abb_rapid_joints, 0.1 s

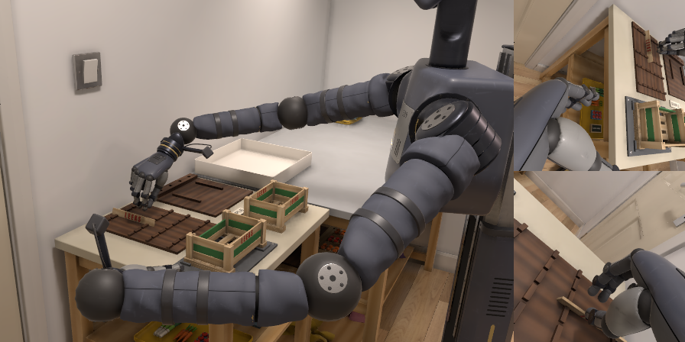R joints 68 26 -73 49 113 -47 -70, 714 -130 63, 23 16 -96, 35 91 23, 13, tips 15 33 125, 24 61 125, 6 61 125, -10 41 66, -22 39 59. L joints 46 39 -27 51 106 -91 15, 567 279 112, -50 -83 -26, -81 33 49, 96, tips 15 12 123, 21 -106 124, 4 -106 125, -13 -107 122, -28 -104 102. Torso joints 635. Camera 314 1068 609, 9 -94 -34, -99 -11 4
T_ROB_R: MoveAbsJ [68.2,26.4,-73.3,49.2,113.0,-46.6,-69.6], vmax, fine, tool0;
T_ROB_R: g_MoveTo 12.8;
T_ROB_R: Set_thumb [14.6,32.9,124.6];
T_ROB_R: Set_index [23.9,60.6,125.2];
T_ROB_R: Set_middle [6.0,60.7,124.9];
T_ROB_R: Set_ring [-10.0,40.7,66.1];
T_ROB_R: Set_little [-21.7,39.4,59.4];
T_ROB_L: MoveAbsJ [45.6,39.5,-26.9,51.1,106.0,-91.2,14.9], vmax, fine, tool0;
T_ROB_L: g_MoveTo 96.0;
T_ROB_L: Set_thumb [15.1,12.0,123.1];
T_ROB_L: Set_index [21.1,-105.7,124.2];
T_ROB_L: Set_middle [4.0,-106.2,125.3];
T_ROB_L: Set_ring [-12.5,-106.9,121.5];
T_ROB_L: Set_little [-28.1,-104.4,102.2];
Set_torso [634.8];

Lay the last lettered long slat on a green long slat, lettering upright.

T_ROB_R: MoveAbsJ [67.6,21.5,-70.3,38.8,114.6,-48.3,-77.2], vmax, fine, tool0;
T_ROB_R: g_MoveTo 12.9;
T_ROB_R: Set_thumb [14.6,32.1,124.7];
T_ROB_R: Set_index [23.9,61.1,125.3];
T_ROB_R: Set_middle [6.0,60.8,124.9];
T_ROB_R: Set_ring [-10.0,40.6,66.2];
T_ROB_R: Set_little [-21.7,39.5,59.4];
T_ROB_L: MoveAbsJ [45.5,39.5,-26.8,51.2,106.1,-91.2,14.9], vmax, fine, tool0;
